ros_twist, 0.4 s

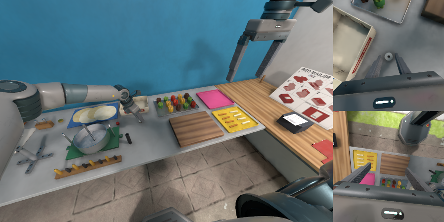R 442 -427 418, 0 0 -100, 0 100 0, 128. L 719 2 35, 14 -25 -96, -86 -51 0, 48. Base. Camera 136 -25 600, 72 -21 -67, -28 -96 0

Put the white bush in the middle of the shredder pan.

right_twist: {linear: {x: 0.000, y: 0.000, z: 0.000}, angular: {x: 0.00, y: 0.00, z: 0.00}}
right_gripper: {position: 0.128}
left_twist: {linear: {x: -0.001, y: 0.000, z: -0.034}, angular: {x: 0.00, y: 0.00, z: 0.00}}
left_gripper: {position: 0.048}
cmd_vel: {linear: {x: 0.000, y: 0.000}, angular: {z: 0.000}}
